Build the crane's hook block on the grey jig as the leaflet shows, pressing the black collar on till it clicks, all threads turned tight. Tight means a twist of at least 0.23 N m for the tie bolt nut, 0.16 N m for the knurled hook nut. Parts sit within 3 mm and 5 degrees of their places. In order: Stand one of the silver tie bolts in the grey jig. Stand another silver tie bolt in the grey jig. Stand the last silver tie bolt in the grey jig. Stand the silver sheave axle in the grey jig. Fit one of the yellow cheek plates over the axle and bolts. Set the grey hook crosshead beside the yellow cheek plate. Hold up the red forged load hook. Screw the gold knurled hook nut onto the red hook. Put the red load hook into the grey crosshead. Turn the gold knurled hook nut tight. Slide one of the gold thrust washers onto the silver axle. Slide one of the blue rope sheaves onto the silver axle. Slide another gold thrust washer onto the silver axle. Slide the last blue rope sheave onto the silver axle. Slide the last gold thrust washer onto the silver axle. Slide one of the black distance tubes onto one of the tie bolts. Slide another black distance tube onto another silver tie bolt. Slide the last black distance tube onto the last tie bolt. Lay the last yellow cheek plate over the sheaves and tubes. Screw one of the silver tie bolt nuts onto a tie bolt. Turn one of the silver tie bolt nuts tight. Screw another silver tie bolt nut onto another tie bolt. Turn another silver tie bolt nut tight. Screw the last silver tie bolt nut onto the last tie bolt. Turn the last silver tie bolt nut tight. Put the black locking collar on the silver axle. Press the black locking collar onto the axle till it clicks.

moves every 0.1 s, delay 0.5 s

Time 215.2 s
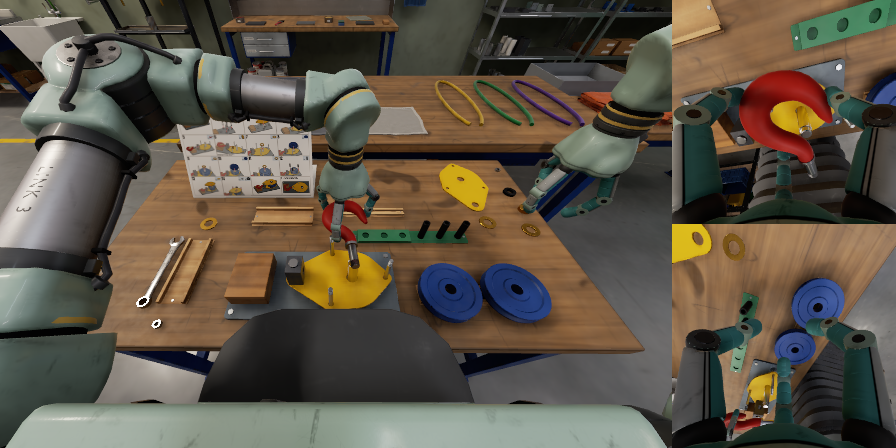C550 R602584329503600498484498401056t500464646i531518647m469518646e633539268 L500598331500600500595500530093t500556646i546473646m453473646e432530319 E500550

R547540543491480476500 L430482516500475500500
R546541543492480475500 L429483514500474501500
R545542543494480475500 L428484510500475500500
R545543543494481474500 L428485506500474501500
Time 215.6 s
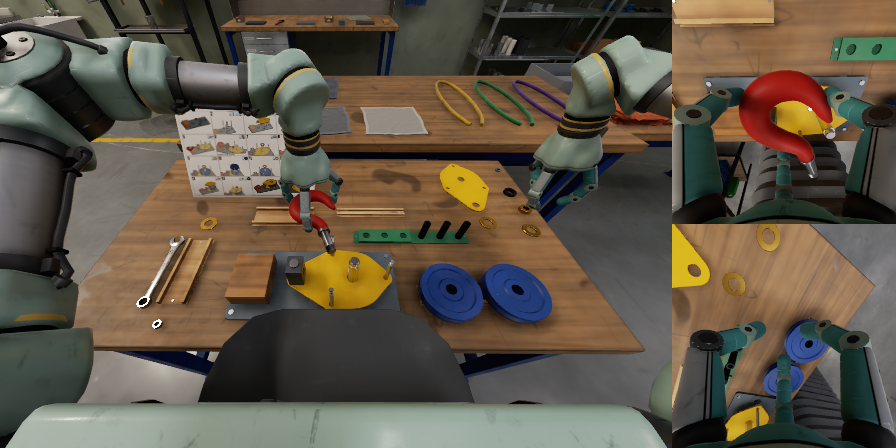C550 R616593342525596486500485401047t500467646i527515646m473516645e627536281 L481594335500600500585500553093t500556646i546473646m453473646e416528314 E500550

R544543541496481474500 L427485501500474500500
R543542540497481475500 L428485496500474500500
R538536535499483478500 L428486489500475500500
R532528528500486482500 L430486483500475500500
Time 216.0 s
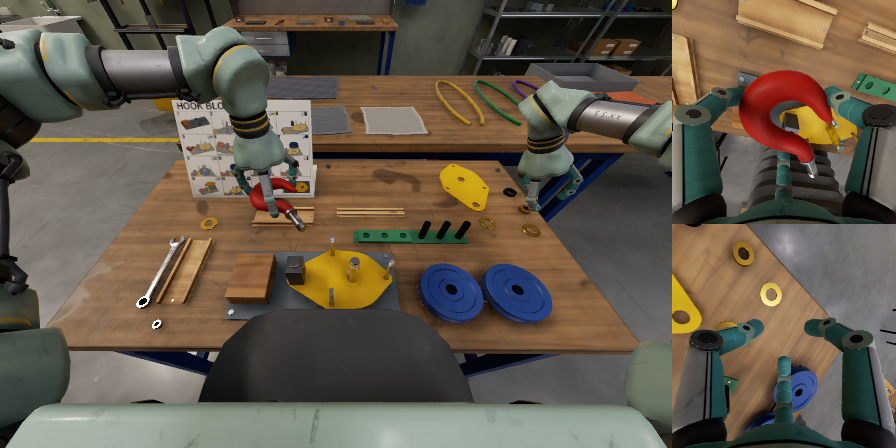C550 R632606356551584484514473405053t500465647i530517647m470518647e616540295 L459589340500600500567500574093t500556646i546473646m453473646e399527306 E500550

R521518518500490488500 L431487476499475501500
L433487471500475500500
L436488467499475500500
R501500499501499499500 L440489466500476500500
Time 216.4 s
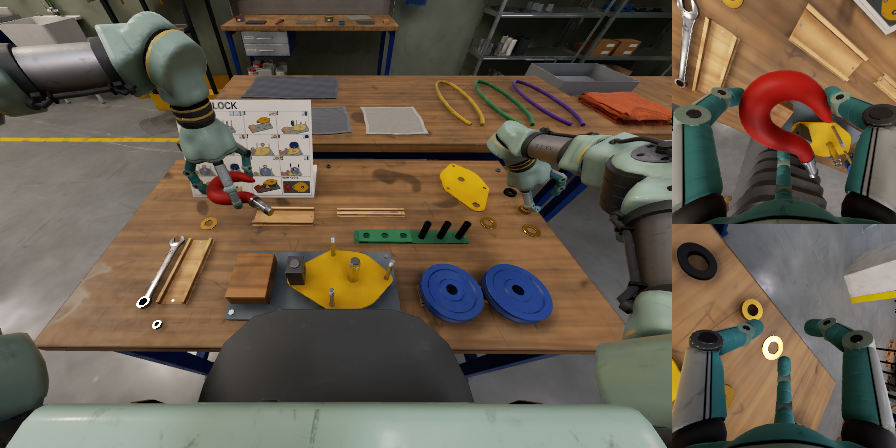C550 R647619369574567492524462411053t500465647i530517647m470518647e606553306 L436586341500600500544500590093t500556646i546473646m453473646e385527295 E500550

L448491470499479500500
L457493478499483501500
L471494487499488501500
hold
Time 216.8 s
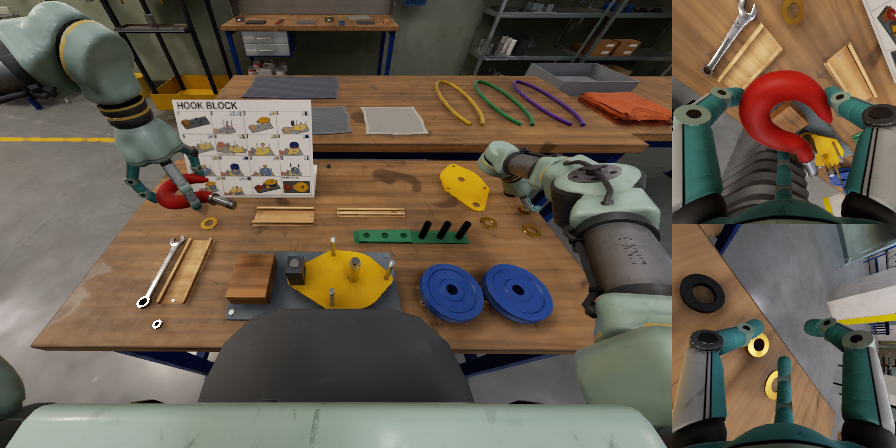C550 R654625376583556499528458414053t500465647i530517647m470518647e599565310 L415583334500600500518500598093t500556646i546473646m453473646e372529281 E500550

L496495497
L501495498500500500500
hold
hold
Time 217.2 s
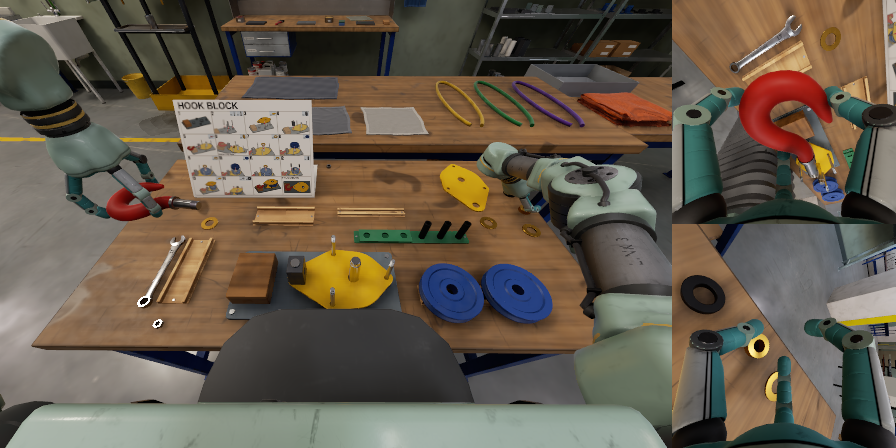C550 R654625377583556500528459413053t500465647i530517647m470518647e598566311 L398582326500600500495500600093t500556646i546473646m453473646e363533267 E500550

hold
hold
R500498497 L503495499
R500499496
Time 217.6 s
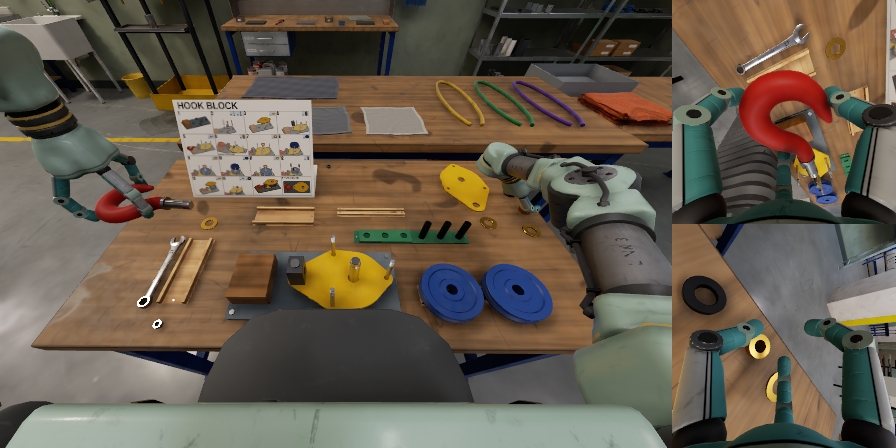C550 R654625377583556500528459413053t500465647i530517647m470518647e598566311 L395582325500600499492501600093t500556646i546473646m453473646e362534264 E500550

hold
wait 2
L502495499
hold
R501500498
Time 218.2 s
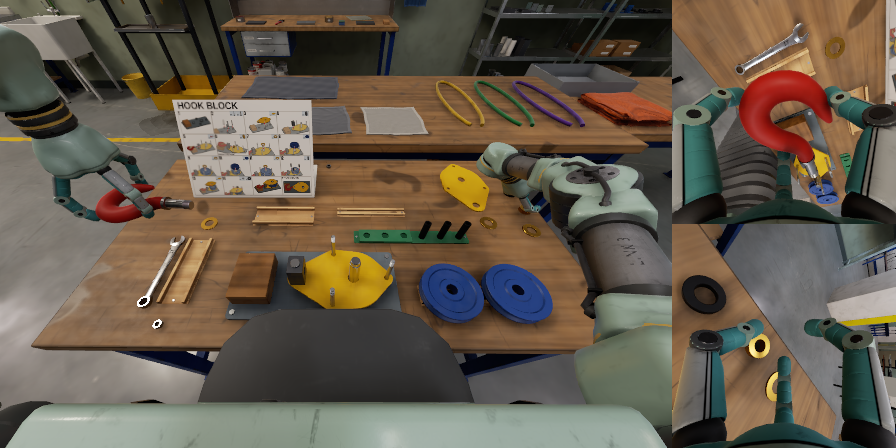C550 R654625376583556500528459413053t500465647i530517647m470518647e599566310 L396582325500600500492500600093t500556646i546473646m453473646e362534264 E500550

R501509497
R501520496 L501495498
R501525495
R500525496
R500516497
hold
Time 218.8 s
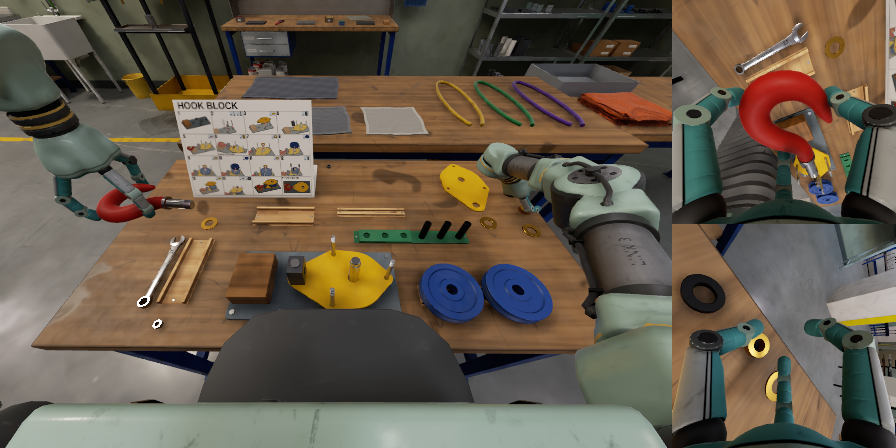C550 R654625376583556500528459413053t500465647i530517647m470518647e599565310 L396582325500600500492500600093t500556646i546473646m453473646e362534264 E500550

R500502497
Rt500504500i497498500m504497500
Rt500505500i496497500m505497500
Rt500505500i496497500
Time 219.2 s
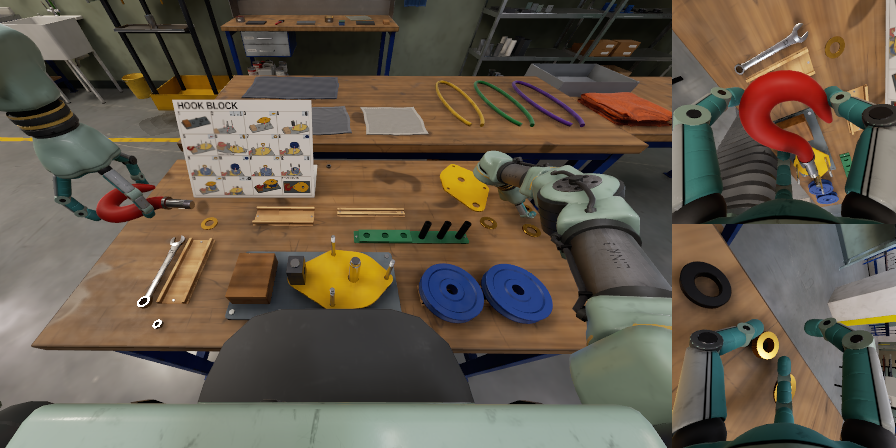C550 R654632376583556500528459413053t500465647i530517647m470518647e597571311 L396582325500600500492500600093t500556646i546473646m453473646e362534264 E500550

Rt500505500i496498500m505497500
Rt500504500i496498500
Rt500502499i497498499m504498499
Rt500506497i492496497m509495496
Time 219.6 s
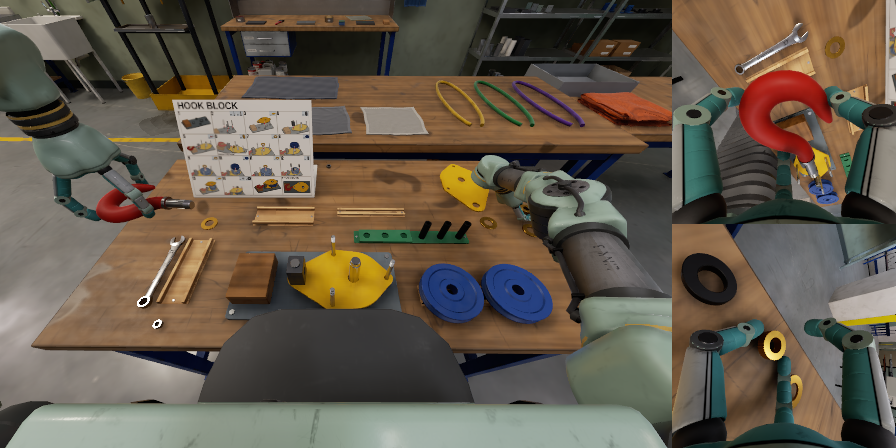C550 R654634376583556500528459413052t500466647i529517647m470517647e595573311 L396582325500600500492500600093t500556646i546473646m453473646e362534264 E500550

Rt500510496i488493495m514491494
Rm512491494
Rt500511497i493496497m511489495
Rm509488495
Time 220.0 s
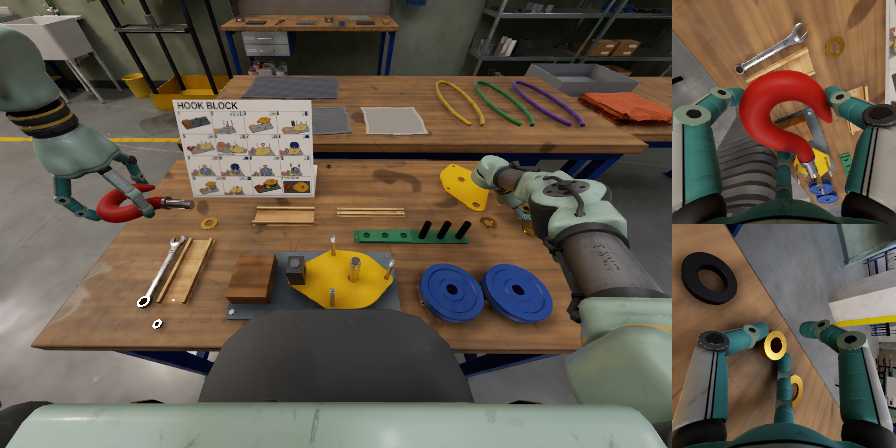C550 R654634376583556500528459413041t500472647i524514647m475515647e595573311 L396582325500600500492500600093t500556646i546473646m453473646e362534264 E500550

Rt500511496
Rm508487495
Rt500510497i501500501m507487496
Rt500509497i501501501m506487496
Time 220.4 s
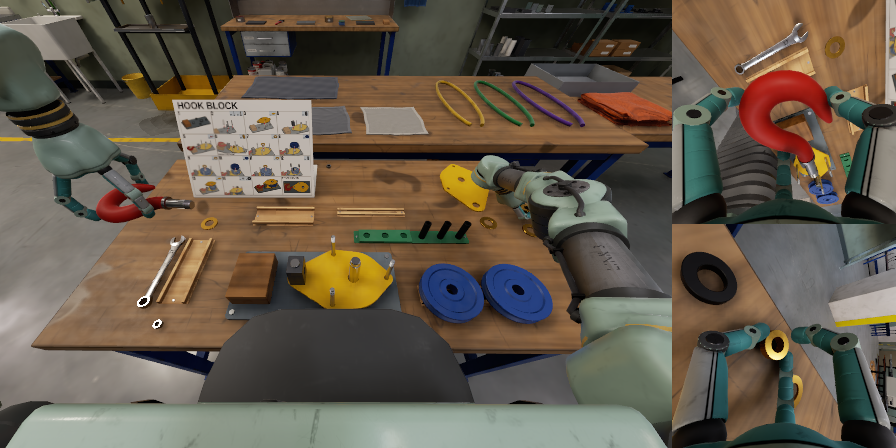C550 R654634376583556500528459413029t500473646i514508642m480516646e595573311 L396582325500600500492500600093t500556646i546473646m453473646e362534264 E500550

Ri502501501
Rt500508497i502501501m505488496
R500496497t500507498i504502502m504490497 L507499496
R500493497t500506498 L517505492500499499500
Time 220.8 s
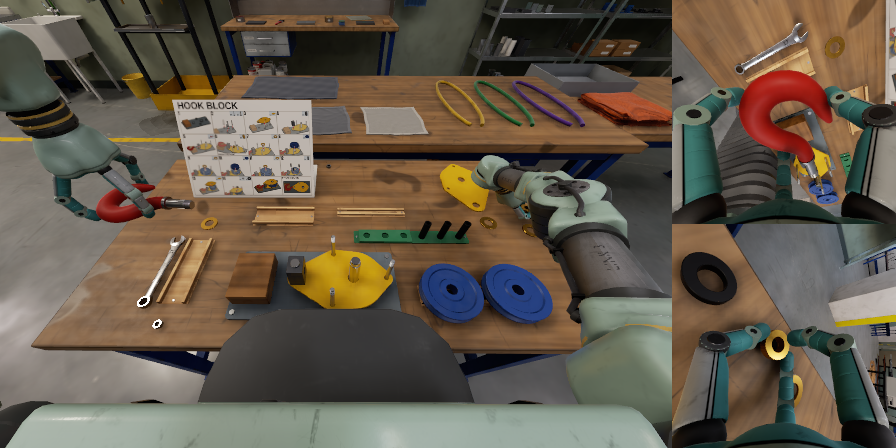C550 R654634376583556500528459413027t500474646i511506641m480516646e595573311 L396582325500600500492500600093t500556646i546473646m453473646e362534264 E500550

R501487497t500507497i501501500m506490496 L529514487500498499500
R501481497t500508497m507490496 L537522484
R500475497t500510497i498499499m509490496 L541527483501497500500
R500470497t500511496i496498498m511489494 L542531482
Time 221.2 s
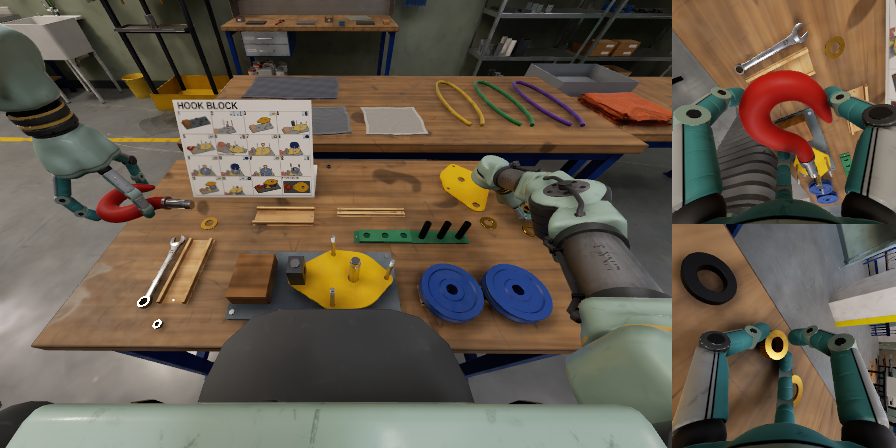C550 R654634376583556500528459413029t500473646i513507642m478515646e595573311 L396582325500600500492500600093t500556646i546473646m453473646e362534264 E500550

R497467495500501502500t500512496m511488494 L542532482500497499500
R492466491500504506500t500511496 L541534482500497499500e509510522
R483463485500507512500 L541535483e511510525
R473460478501510517500t500510497i501500501m510488495 L540535483500497499500e513511527
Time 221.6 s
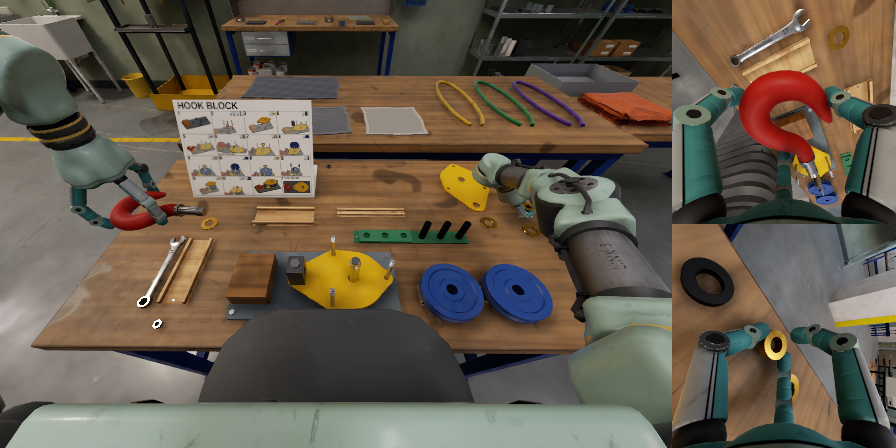C550 R654632376583556500528459413031t500473646i515509643m477513646e597571311 L403586323500600500490500600093t500556646i546473646m453473646e362535265 E500550

R465458472502511520500m509488495 L540536483e515513529
R460457468502512521500t500509497i502501501m508488496 L539535482500497499500e516515530
R458459465503512522500t500508497i502501501m507489496 L537533483e518517531
R457460463504513522500t500507497i503502501m505491497 L532528485500498499500e518515528
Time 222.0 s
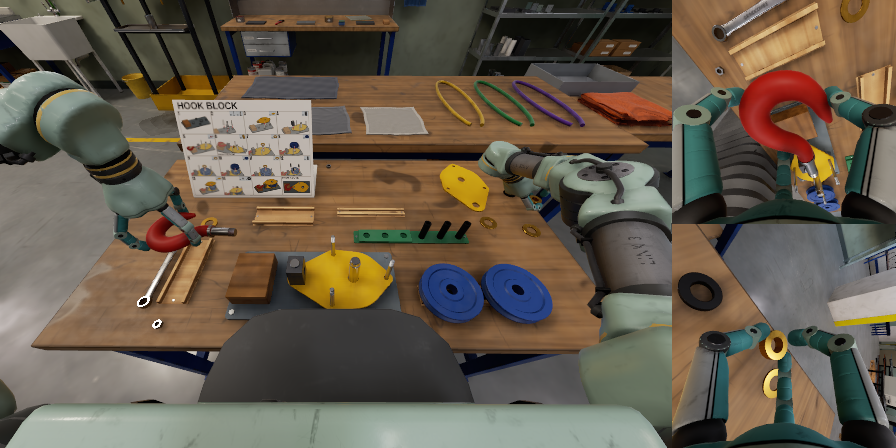C550 R653623375582557499528459413028t500473646i511507641m477514646e601562309 L415598318500600500488500599093t500556646i546473646m453473646e363539270 E500550

R457462461505513522500t500506498i504502502 L525520489500498499500e514512522
R457464459505513522500m505492498 L515510493e509507513
R457465458505513522500t500509497i499499500m509490496 L507502496e506503507
R458466457506513522500t500510496i497498498m510489495 Le502500502
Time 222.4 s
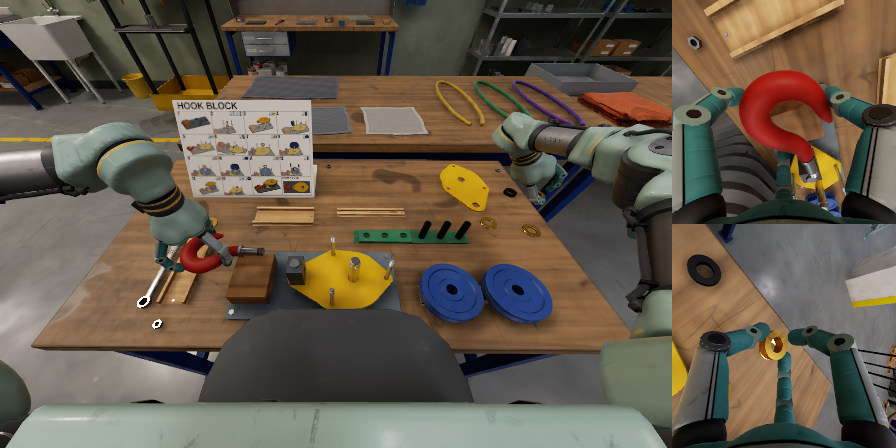C550 R643611368569572492526466410029t500473647i512507642m477514646e608548304 L428610313500600500485500599093t500556646i546473646m453473646e367543279 E500550

R458467455507514522500
R459469454508514521500t500508497i499500499m509490495
R459471453508513521500
R460473452509513520500t500509497m510489495
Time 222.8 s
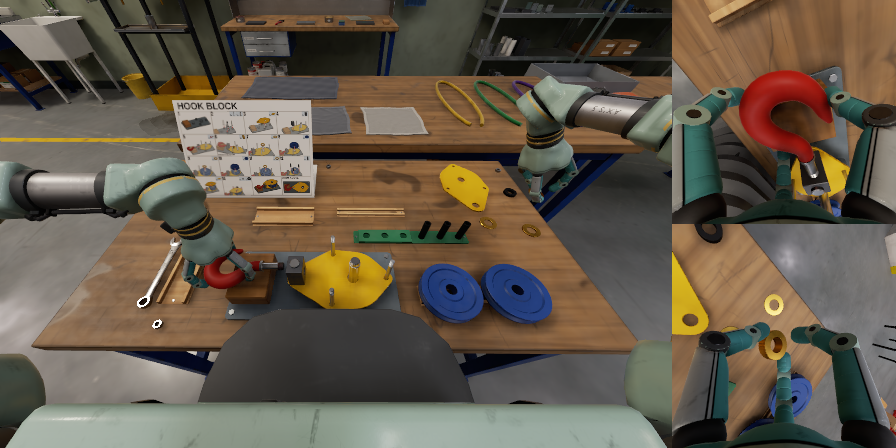C550 R630600356549586488520476405032t500473647i516509644m476513647e616537295 L436619309500600500483500599093t500556646i546473646m453473646e371548286 E500550

R463477455509512519500i499499500
R469482461508510516500t500510496i498499499m511488494
R477488471506507511500
hold
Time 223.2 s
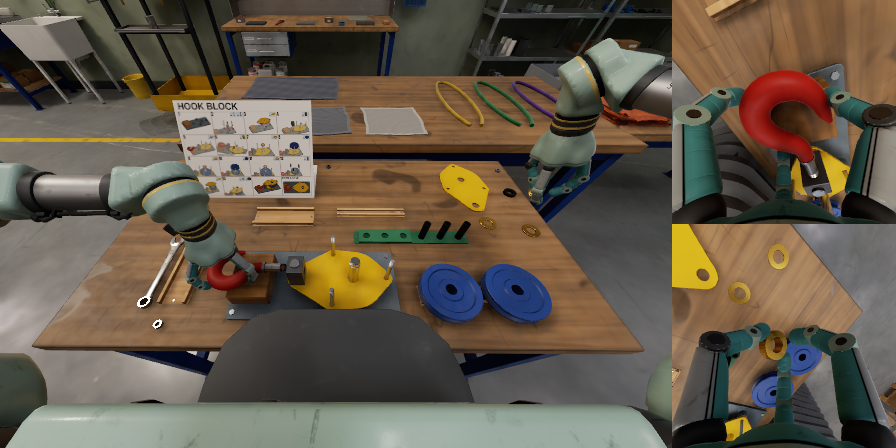C550 R616591343527596490511487402030t500474646i513507642m477514647e625534283 L437620309500600500483500598093t500556646i546473646m453473646e372548287 E500550

R493497492501502503500
hold
hold
hold
